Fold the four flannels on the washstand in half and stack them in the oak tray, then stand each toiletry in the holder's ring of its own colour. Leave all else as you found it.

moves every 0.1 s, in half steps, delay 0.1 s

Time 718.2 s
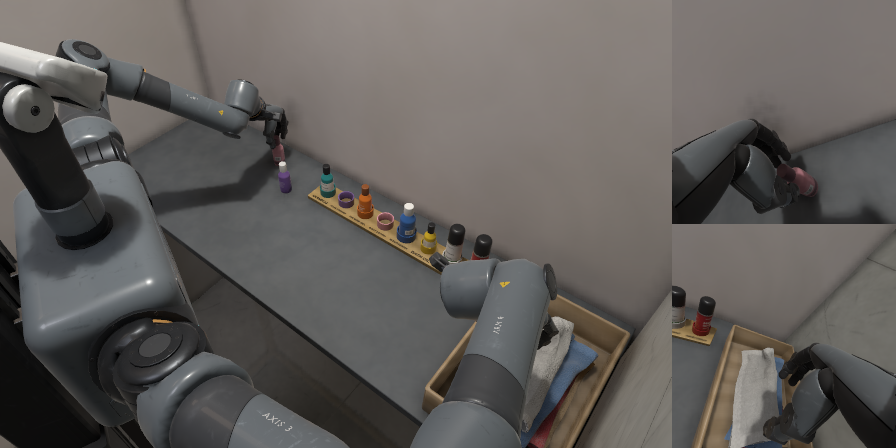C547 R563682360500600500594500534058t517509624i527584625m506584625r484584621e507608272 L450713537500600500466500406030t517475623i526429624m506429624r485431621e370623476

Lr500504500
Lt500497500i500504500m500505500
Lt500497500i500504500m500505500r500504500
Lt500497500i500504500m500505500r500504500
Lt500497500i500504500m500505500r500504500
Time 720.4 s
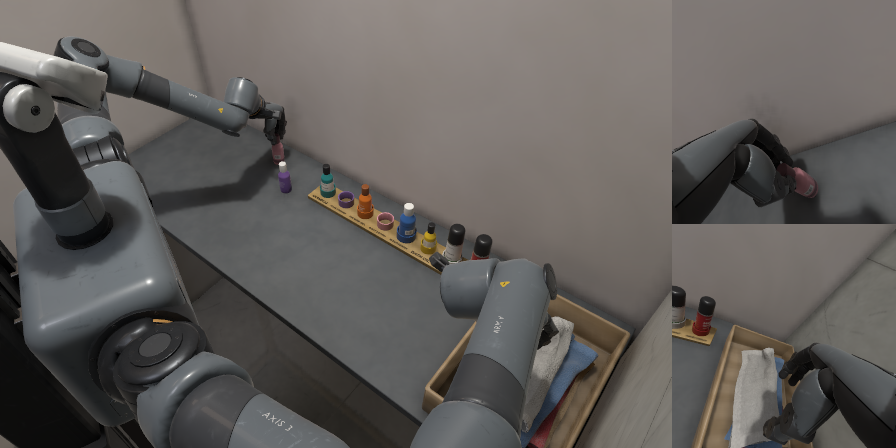C547 R563682360500600500594500534058t517509624i527584625m506584625r484584621e507608272 L450710537500600500466500406011t517467623i525439624m506440625r487445621e370620476

L501476498500498500500t501491498
L500472500t501490497i500506498
L500472500t501488496
L498470499i499507498m500505498
L498466499499500502500
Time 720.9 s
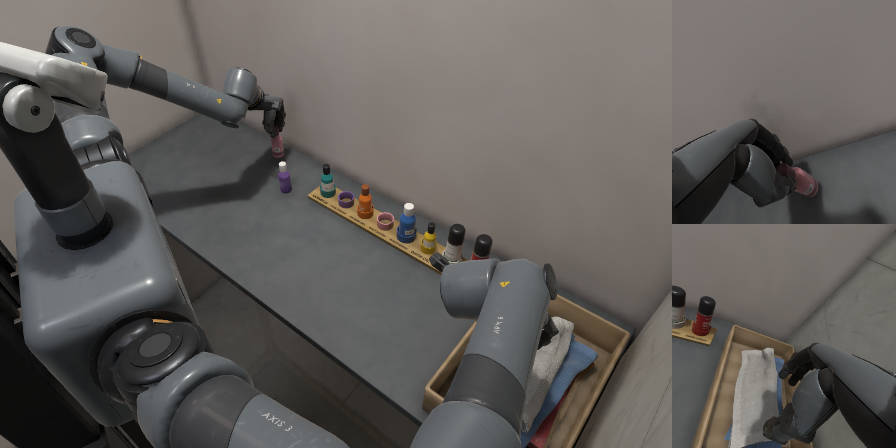C547 R563682360500600500594500534058t517509624i527584625m506584625r484584621e507608272 L450703536501600500466500406011t517467623i525439624m506440625r487445621e370614474

L498462499
L501460498
L502454494
L503448490
L506444484502502501500
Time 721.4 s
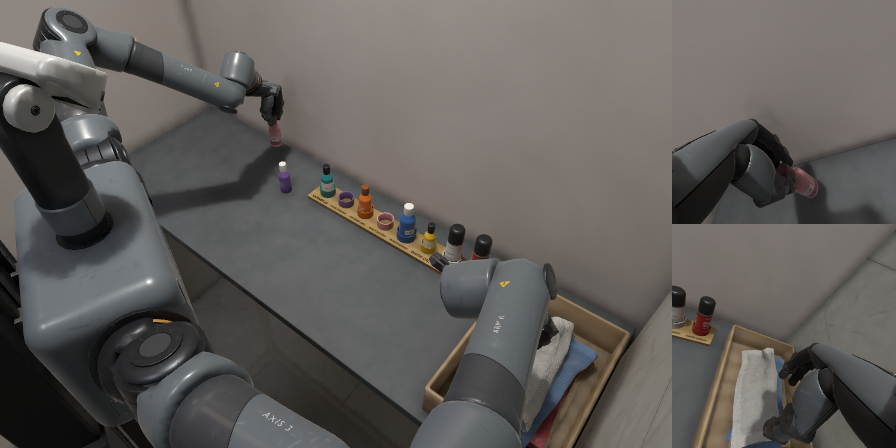C547 R563682360500600500594500534058t517509624i527584625m506584625r484584621e507608272 L451691535500600500466500406011t517467623i525439624m506440625r487445621e372603471

L508448481
L511460481500502500500
L513472482
L517484480500504500500
L518492479500508500500
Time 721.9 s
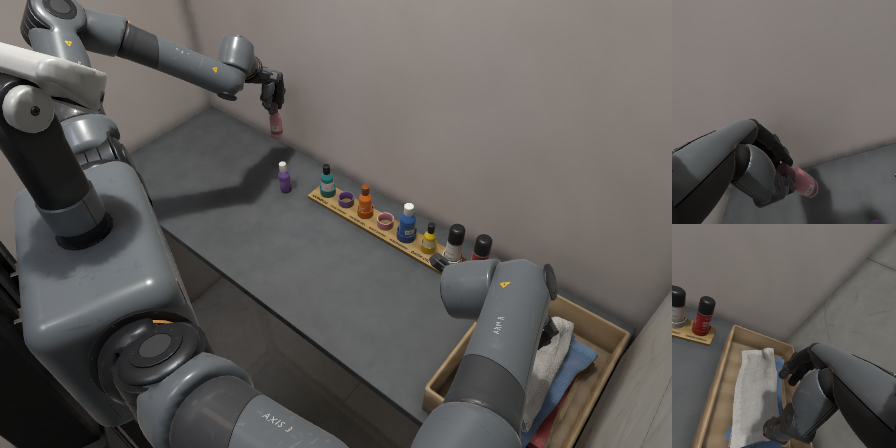C547 R563682360500600500594500534058t517509624i527584625m506584625r484584621e507608272 L454682530500600500464500407011t517467623i525439624m506440625r487445621e372596467

L522496474500508500500
L526496472500508500500
L532496469498508499500
L533496468498508499500
L535496465500508500500
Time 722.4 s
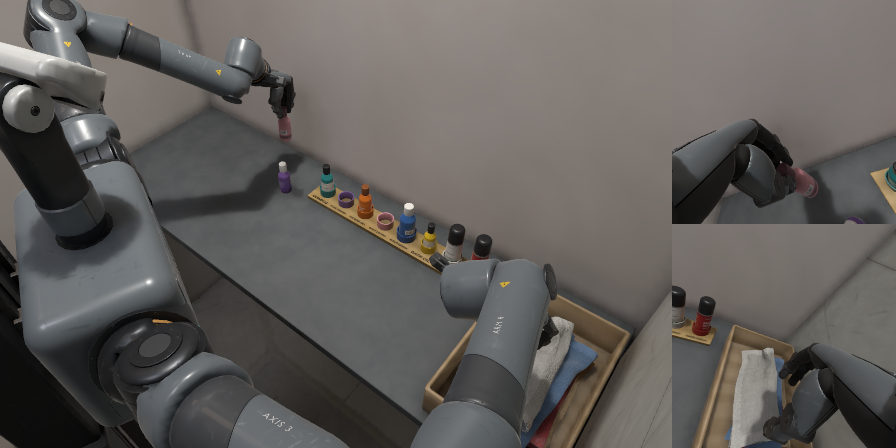C547 R563682360500600500594500534058t517509624i527584625m506584625r484584621e507608272 L461681522500600500457500410011t517467623i525439624m506440625r487445621e372598468

L535496462500508500500
L537498460500508500500
L539498460500508500500
L541498461500508500500
L541498461500508500500
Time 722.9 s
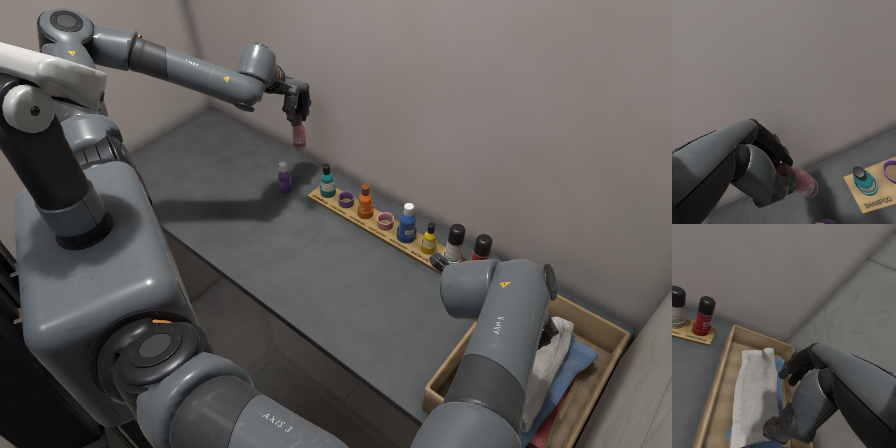C547 R563682359500600500594500534058t517509624i527584625m506584625r484584621e507608272 L472680512500600500450500413011t517467623i525439624m506440625r487445621e372610474

L541498461500508500500
L541498461500506500500
L539500460498506499500
L538500461500508500500
L537500463500508500500
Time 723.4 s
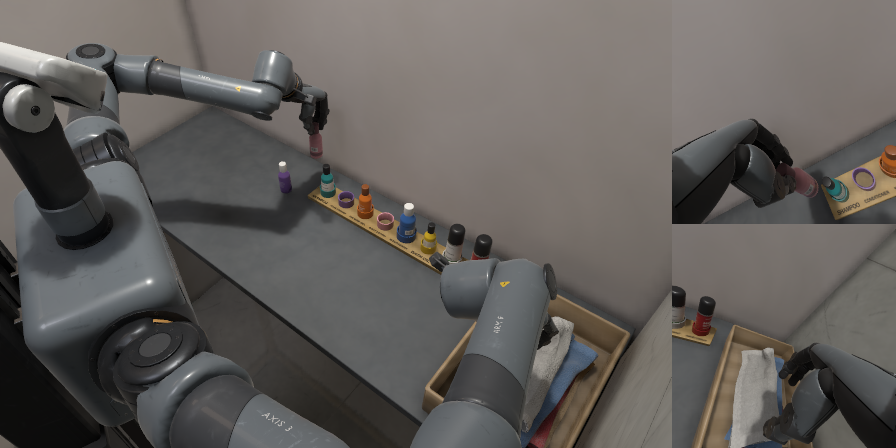C547 R563682360500600500594500534058t517509624i527584625m506584625r484584621e507608272 L483680501500600500445500417011t517467623i525439624m506440625r487445621e377629479

L538498464500508500500
L541500464500508500500
L542500463500508500500
L544500461498508499500
L545500459498508499500
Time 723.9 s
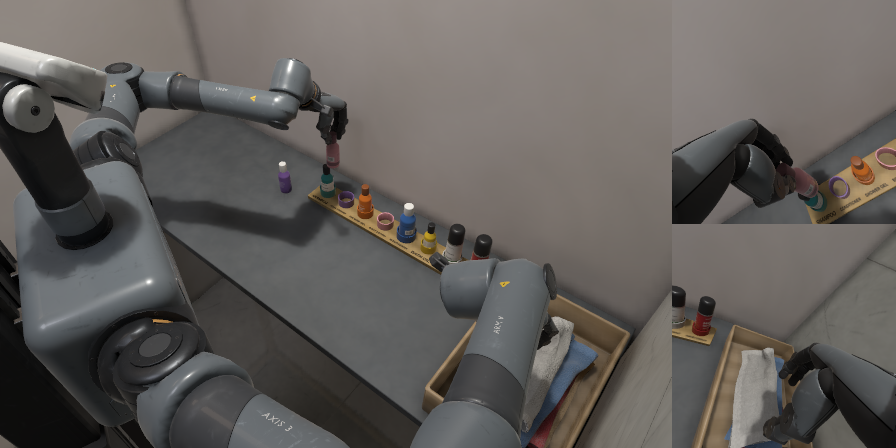C547 R563682360500600500594500534058t517509624i527584625m506584625r484584621e507608272 L495680490500600500438500421011t517467623i525439624m506440625r487445621e387639482

L547500461500508500500
L547500461500508500500
L547500461500508500500
L545500462500506500500
L544500464501506498500
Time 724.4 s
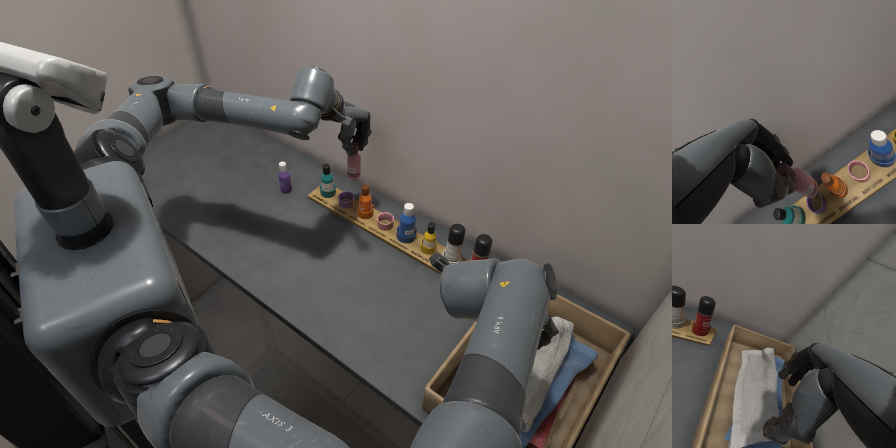C547 R563682360500600500594500534058t517509624i527584625m506584625r484584621e507608272 L506680481499600500433499426011t517467623i525439624m506440625r487445621e401647482

L541500467501508498500
L538500467500508500500
L536498470498508499500
L532500475498508499500
L527500481500508500500
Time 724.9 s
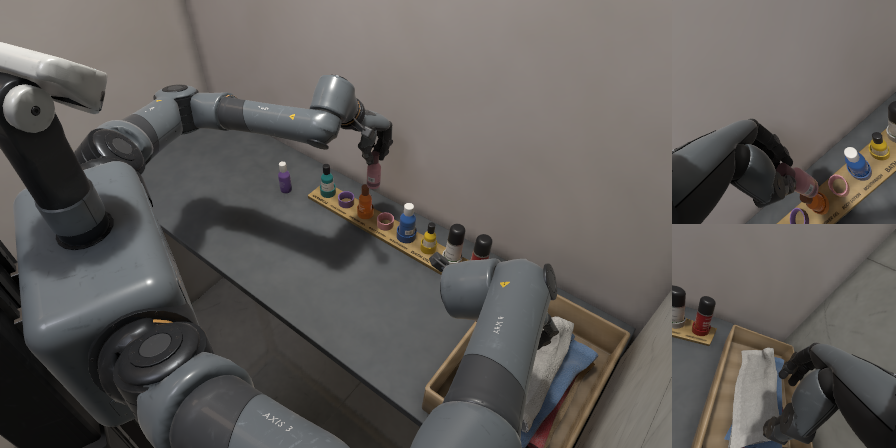C547 R563682359500600500594500534058t517509624i527584625m506584625r484584621e507608272 L517681472500600500428500431011t517467623i525439624m506440625r487445621e412651480

L523500485500508500500
L519502490500506500500
L514510493501504498500
L508522497
L506536500500502500500e498508499
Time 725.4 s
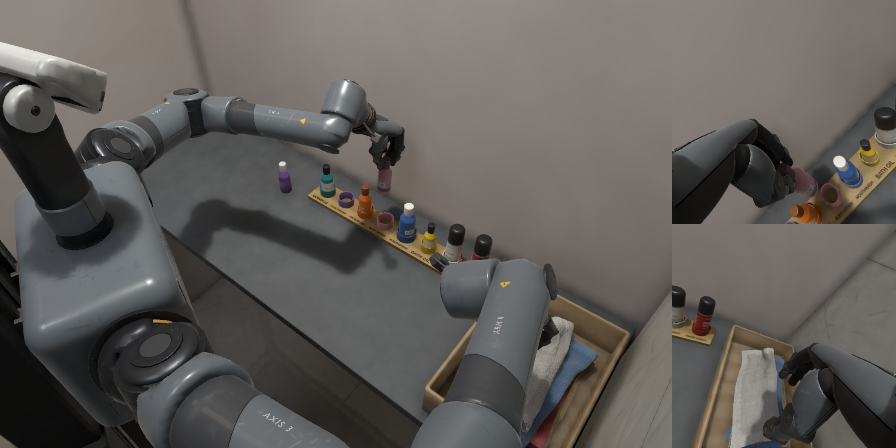C547 R563682359500600500594500534058t517509624i527584625m506584625r484584621e507608272 L522683470500600501425500434011t517467623i525439624m506440625r487445621e416652478

L506544500e497510497
L504544498
L504540498
L501536498t502489497
L501528498498502499500
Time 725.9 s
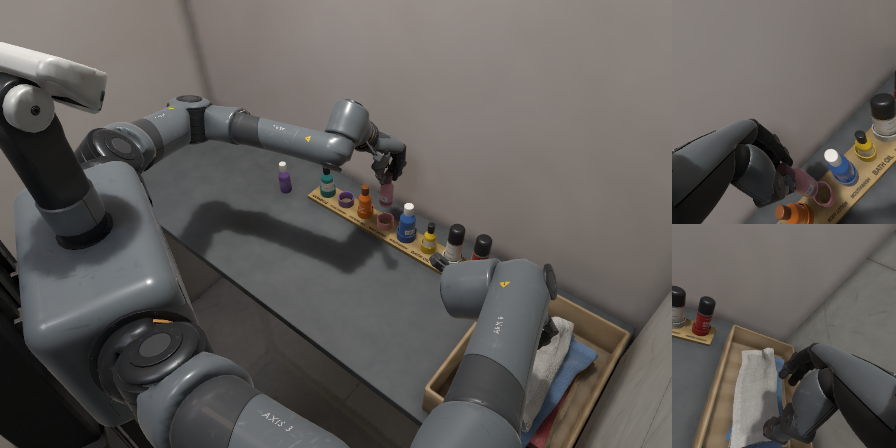C547 R563682359500600500594500534058t517509624i527584625m506584625r484584621e507608272 L523694470500600500424500435011t517467623i525439624m506440625r487445621e416656477

L503524497
L501522498500500500500
L501520498
L501516498
L501512498
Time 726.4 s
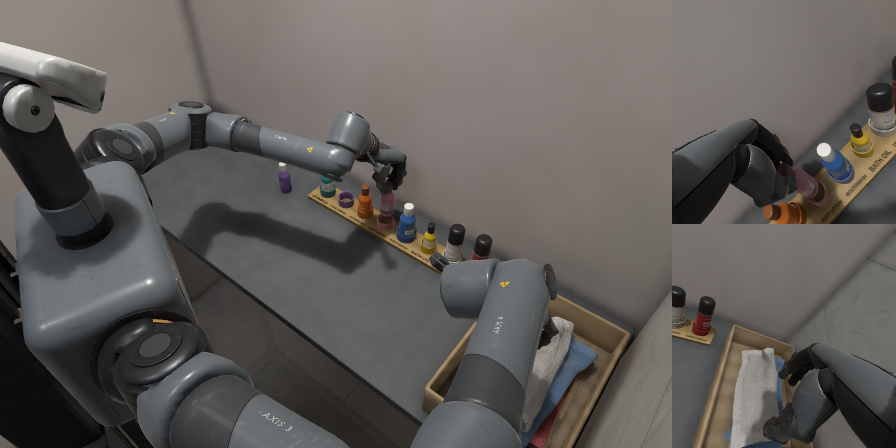C547 R563682360500600500594500534058t517509624i527584625m506584625r484584621e507608272 L523700469500600500424500435011t517467623i525439624m506441624r487445621e416658476

L501508498
L498504499
L498502499
hold
hold
hold
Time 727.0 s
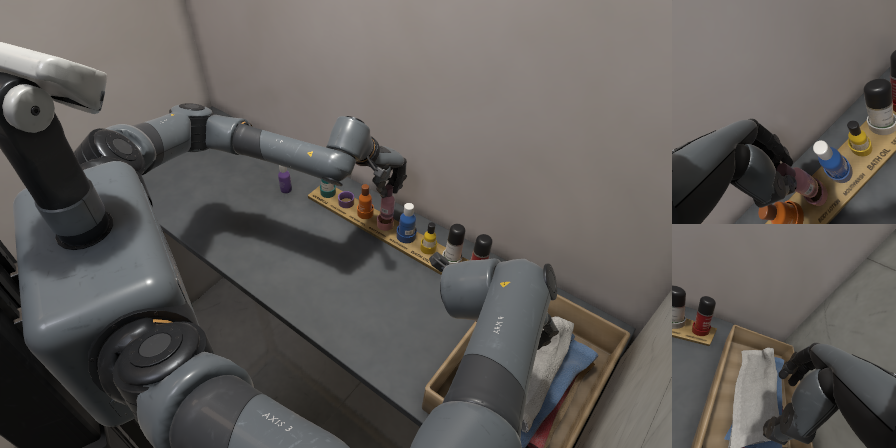C547 R563682360500600500594500534058t517509624i527584625m506584625r484584621e507608272 L523702469500600500424500435011t517467623i525439624m506441624r487445621e416659476

L497500500
L496500499
L496502499
L497504497
L498508499
L500510500
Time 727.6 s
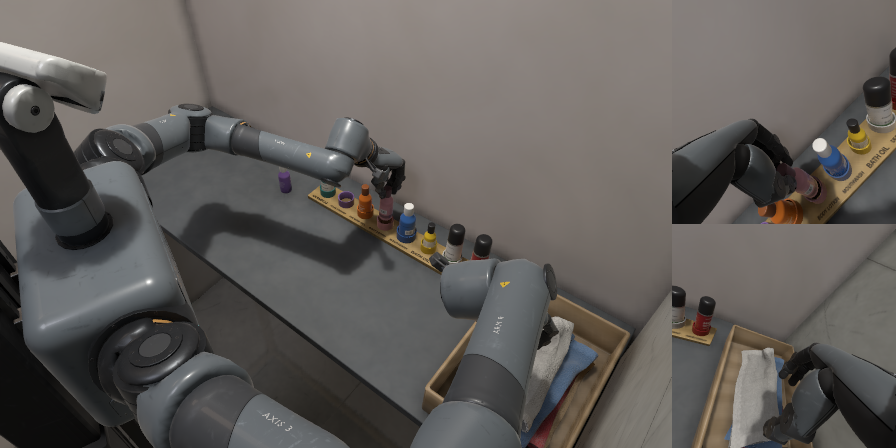C547 R563682359500600500594500534058t517509624i527584625m506584625r484584621e507608272 L523703469500600500424500435011t517467623i525439624m506441624r487445621e415660476

L500510500
L500510500
L500510500
L498510499
L498510499
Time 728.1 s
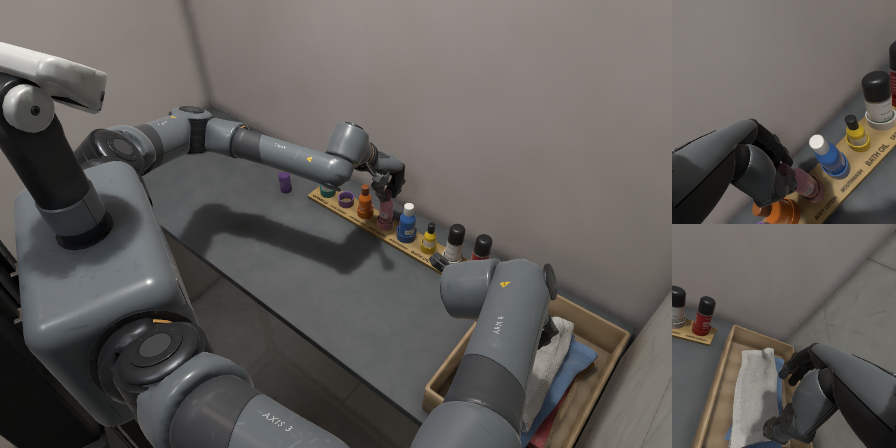C547 R563682360500600500594500534058t517509624i527584625m506584625r484584621e507608272 L523706469500600500424500435011t517467623i525439624m506441624r487445621e415661475

L500510500
L500510500
L500510500
L500510500t500489497i499508497
L498508499
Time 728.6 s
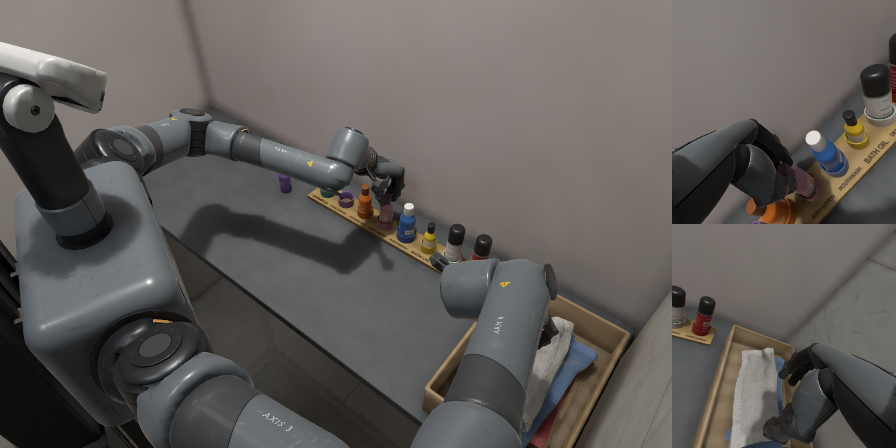C547 R563682360500600500594500534058t517509624i527584625m506584625r484584621e507608272 L523709469500600500424500435011t517467623i525439624m506441624r487445621e415662475

L498504499
L500502500
L500502500
L500502500
L500502500
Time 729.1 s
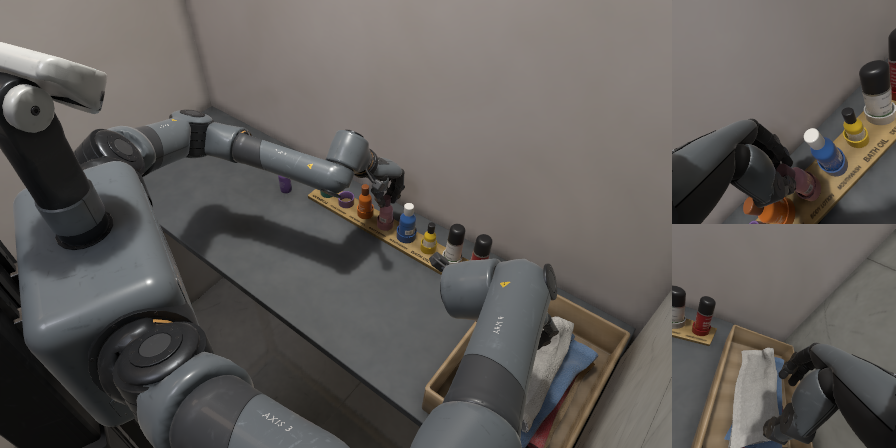C547 R563682359500600500594500534058t517509624i527584625m506584625r484584621e507608272 L523710469500600500424500435011t516467623i525439624m506441624r487445621e415662475

L500502500
L500502500
L498504499
hold
L500500500
Lt503488496i500506498
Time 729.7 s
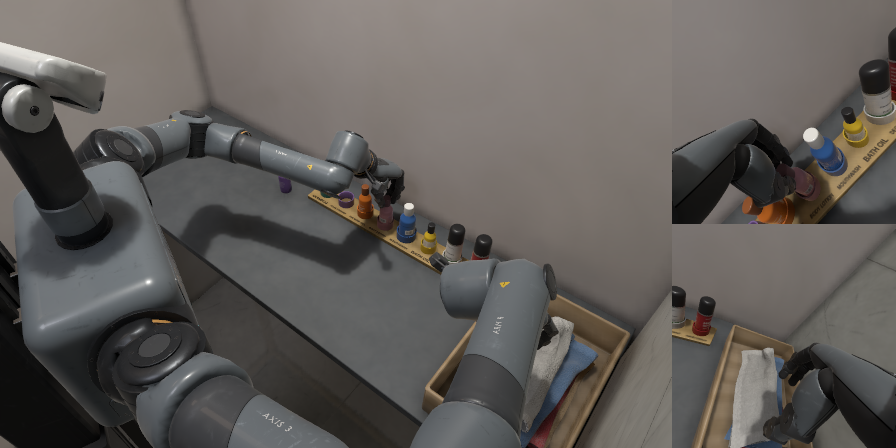C547 R562682359500600500594500534058t517509624i527584625m506584625r484584621e507608272 L523710469500600500424500435011t516467623i525440624m506441624r487445621e415662475

hold
hold
hold
hold
Lt501491498m500504499
Lt500497499i500502499m500501499
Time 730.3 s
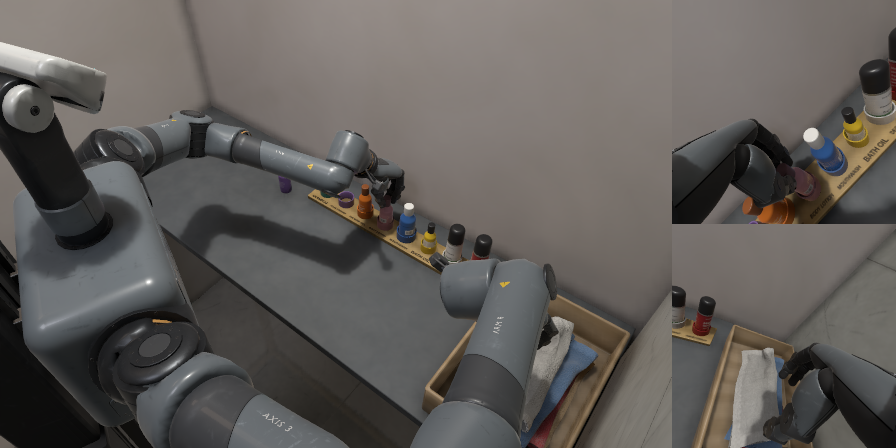C547 R562682359500600500594500534058t517509624i527584625m506584625r484584621e507608272 L523710469500600500424500435011t517467623i525439624m506441624r487445621e415662475

Lt500501500i500499500m500499500
Lt500501500r500498500
Lt500501500i500498500m500498500r500497500
Lt500502500i500497500m500497500r500496500
Lt500505500i501494500m500493500r499494500
Lt500510500i501490500m500488500r499487500
